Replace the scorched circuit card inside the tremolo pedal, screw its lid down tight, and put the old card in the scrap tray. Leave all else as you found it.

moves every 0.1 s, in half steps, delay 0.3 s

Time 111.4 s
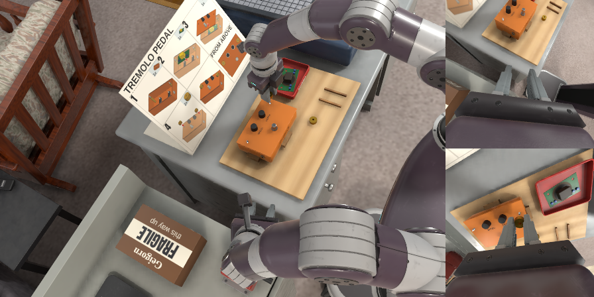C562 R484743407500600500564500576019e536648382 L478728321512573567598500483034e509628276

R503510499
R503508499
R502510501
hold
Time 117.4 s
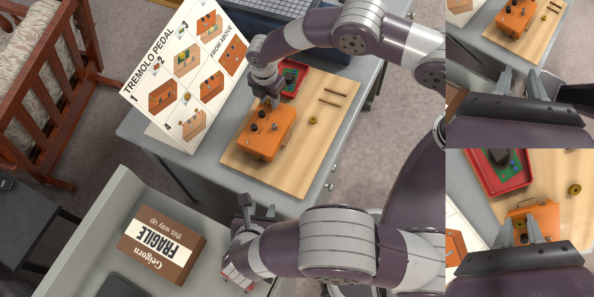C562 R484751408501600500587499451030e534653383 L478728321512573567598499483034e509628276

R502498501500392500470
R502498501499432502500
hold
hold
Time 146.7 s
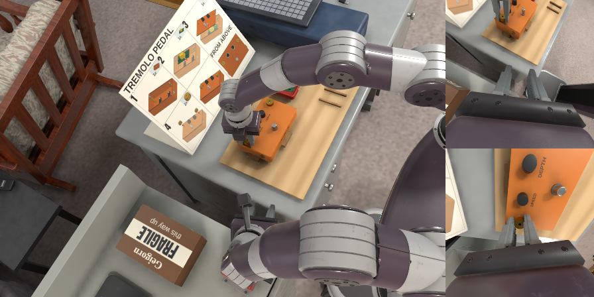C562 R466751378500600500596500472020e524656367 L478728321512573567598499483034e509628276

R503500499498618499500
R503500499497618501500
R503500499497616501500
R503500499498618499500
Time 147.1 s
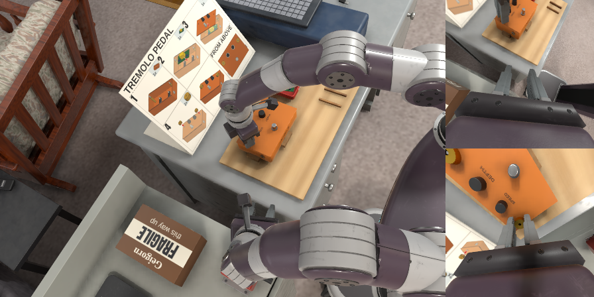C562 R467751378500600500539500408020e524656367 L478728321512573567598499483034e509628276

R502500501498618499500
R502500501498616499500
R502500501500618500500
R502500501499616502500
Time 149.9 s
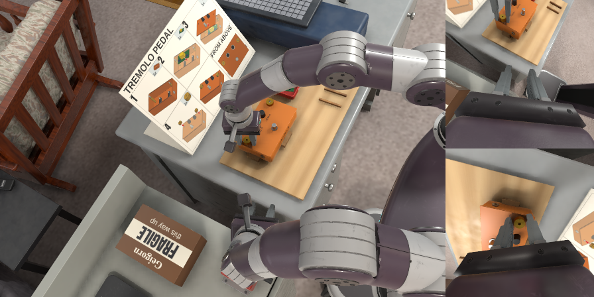C562 R466751378500600500400500500030e524656367 L478728321512573567598499483034e509628276

R502498501500384500500
R502498501502382501500
R502498501502382501500
R503498499500382500500
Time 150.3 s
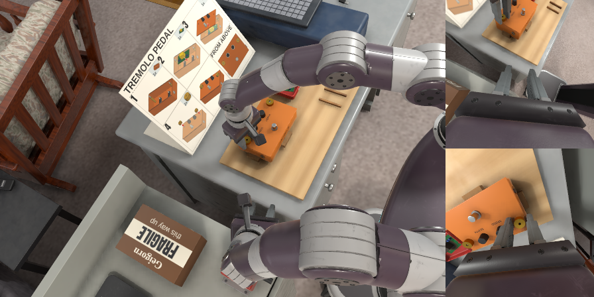C562 R466751378500600500437500422030e524656367 L478728321512573567598499483034e509628276

R503498499500384500500
R504498501502384501500
R504498501502384501500
R502500501500382500500
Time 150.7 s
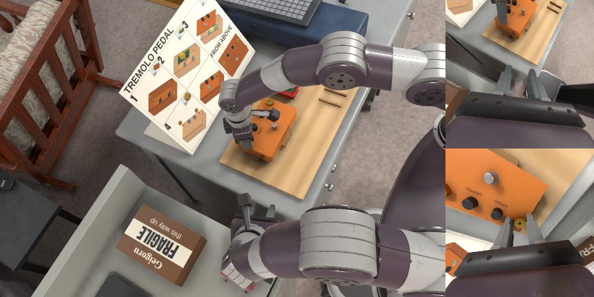C562 R466751378500600500522500402030e524656367 L478728321512573567598499483034e509628276

R502500501500382500500
R502498501502384501500
R503498499502384501500
R503498499500384500500
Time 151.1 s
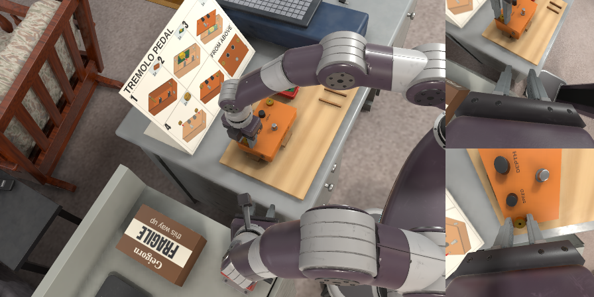C562 R466751378500600500590500456030e524656367 L478728321512573567598499483034e509628276

R502498501500384500500
R502498501499392502470
R502498501499432502500
R502498501500478500500
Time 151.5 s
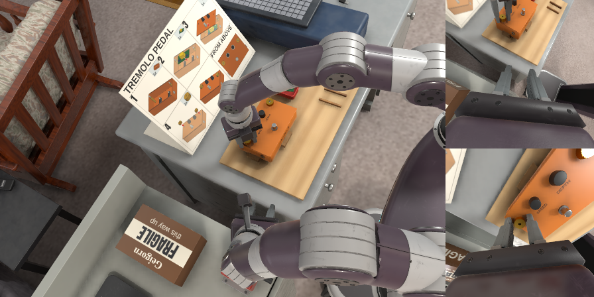C562 R466751377501600500591499542030e524657367 L478728321512573567598499483034e509628276

hold
R502498501500508500500
R502498501500550500500
R502498501500594500500
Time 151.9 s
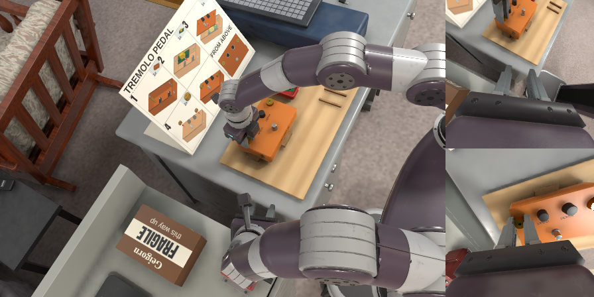C562 R466751378500600500557500582020e524657367 L478728321512573567598499483034e509628276

R502498501500612500500
R502498501500618500500
R502498501500618500500
R502498501500616500500
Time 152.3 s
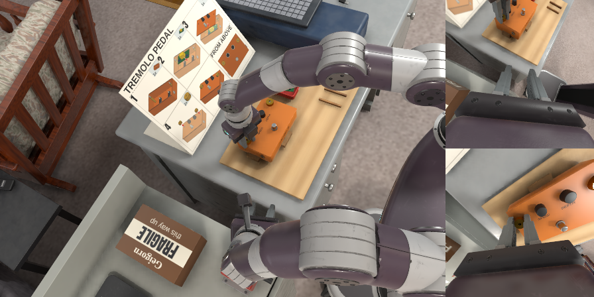C562 R466751378501600500583500556020e524657367 L478728321512573567598499483034e509628276

R502498501500616500500
R503498499500618500500
R500498500500618500500
R500498500497616501500
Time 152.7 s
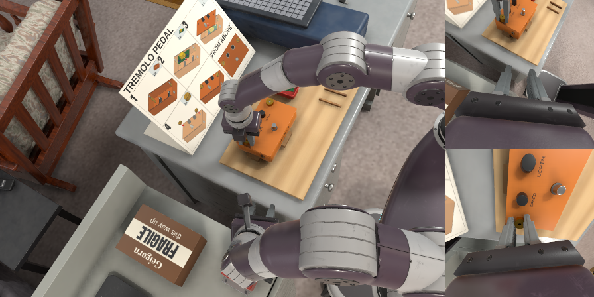C562 R466751378500600500596500470020e524657367 L478728321512573567598499483034e509628276

R500498500499616502500
R500498500500618500500
R500498500498618499500
R500498500499616502500
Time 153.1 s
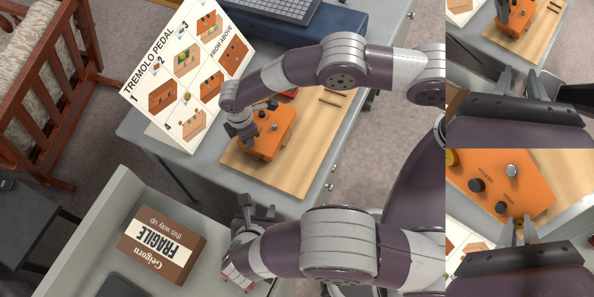C562 R467751378500600500537500407020e524657367 L478728321512573567598500483034e509628276

R499498502499616502500
R499498502499616502500
R501498503499618502500
R501498503499618502500
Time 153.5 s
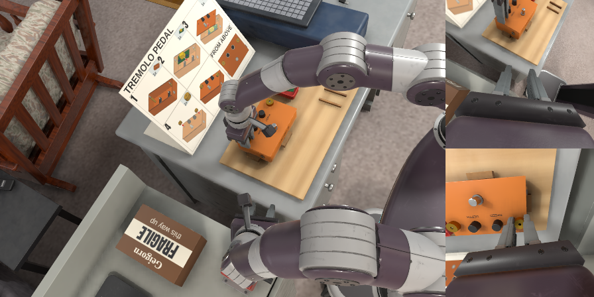C562 R467751377500600500450500413020e524657367 L478728321512573567598499483034e509628276

R501498503499618502500
R501498503499616502500
R501498503499616502500
R501498503499616502500
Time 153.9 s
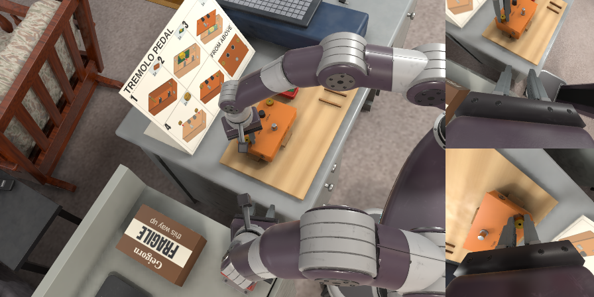C562 R466751377500600500401500485019e524657367 L477728321512573567598499483034e509628276

R501498503499618502500
R504498501500614500500
R504498501500594500500
R504498501500568500500
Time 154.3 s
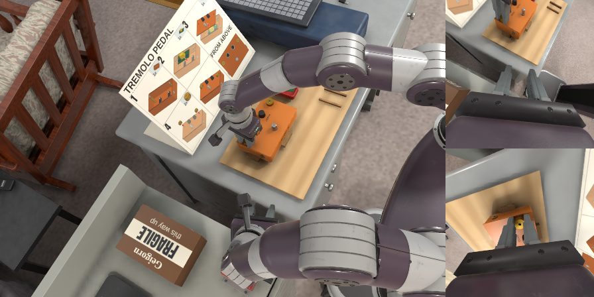C562 R466751377500600500426500567019e524657367 L477728321512573567598499483034e509628276

R504498501500538500500
hold
hold
hold
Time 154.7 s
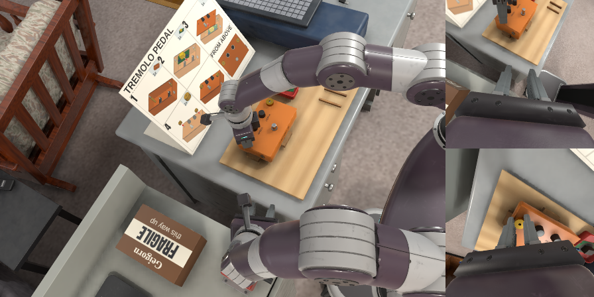C562 R466751378500600500487500599019e524657367 L477728321512573567598499483034e509628276

R504498501500472500510
R504498501500442500500
R504498501500414500500
R503498499500394500500
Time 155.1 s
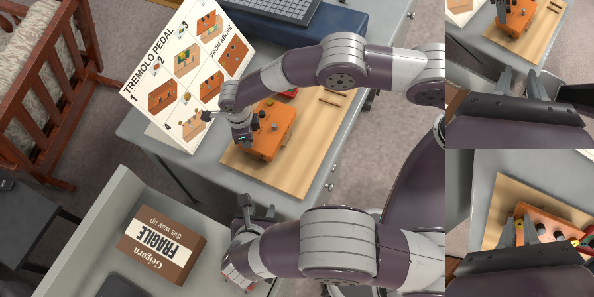C562 R466751378500600500494500600019e524657367 L477728321512573567598499483034e509628276

R503498499500384500500
R502498501500382500500
R502498501499384502500
R502498501499382502500
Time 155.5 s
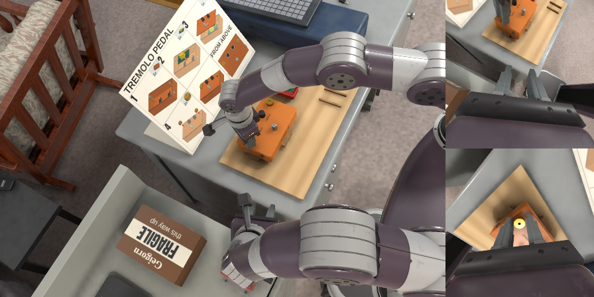C562 R466751378500600500438500578029e524657367 L478728321512573567598499483034e509628276

R502498501502382501500
R502498501502384501500
R503498499500384500500
R503498499500384500500
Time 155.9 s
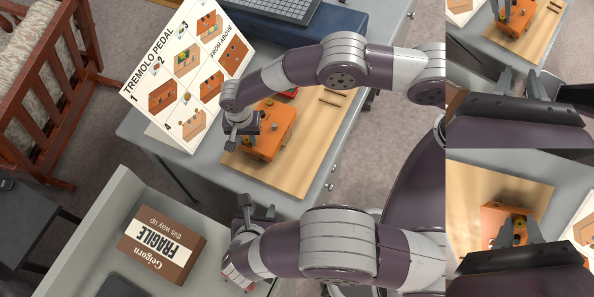C562 R466751378500600500400500499029e524656367 L478728321512573567598499483034e509628276

R502498501500384500500
R502498501502382501500
R502498501502384501500
R502498501500384500500
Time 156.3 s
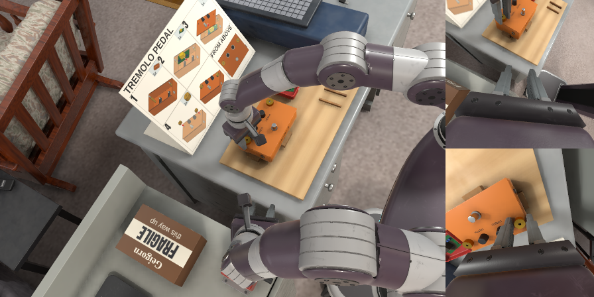C562 R466751377500600500437500422029e524656367 L478728321512573567598499483034e509628276

R502498501500382500500
R504500501502382501500
R504498499502384501500
R503498499500384500500
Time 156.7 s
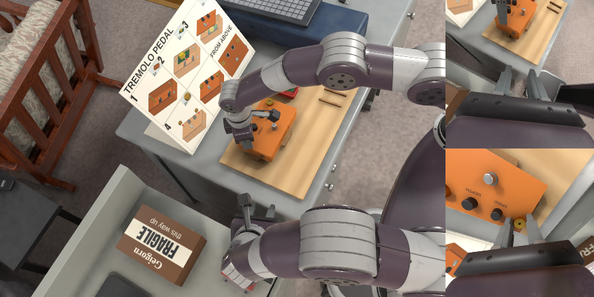C562 R466751378500600500521500402029e524657367 L478728321512573567598499483034e509628276

R502498501500382500500
R502498501502382501500
R502498501502382501500
R503498499500384500500
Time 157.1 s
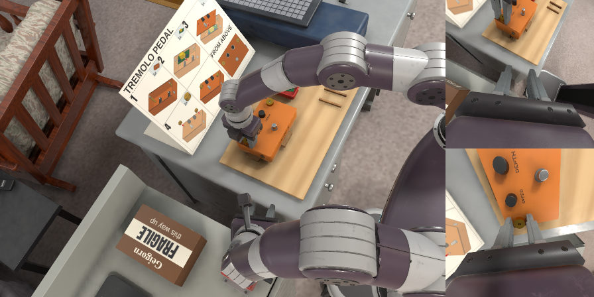C562 R466751377500600500589500455029e524657367 L478728321512573567598499483034e509628276

R502498501500384500500
R502498501499392502470
R502498501499434502500
R502498501500478500500
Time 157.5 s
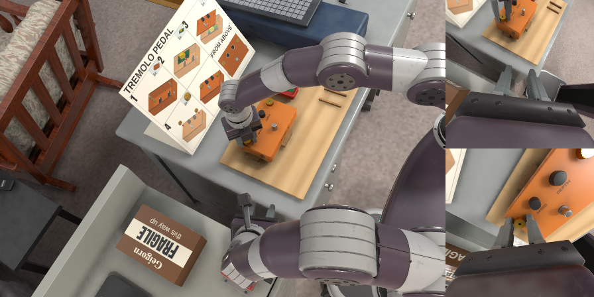C562 R466751377501600500591499542029e524657367 L478728321512573567598499483034e509628276

R502498501500496500500
R502498501500508500500
R502498501500550500500
R502498501500594500500
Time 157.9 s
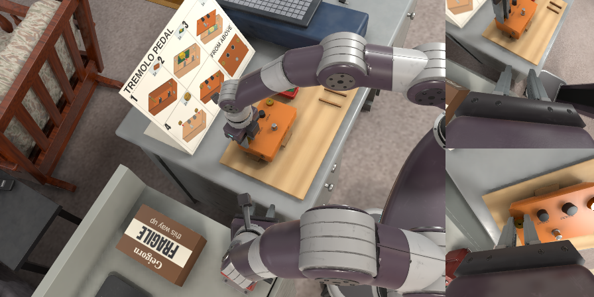C562 R466751378500600500557500582020e524657367 L478728321512573567598499483034e509628276

R502498501500614500500
R502498501500618500500
R503498499500616500500
R503498499500616500500
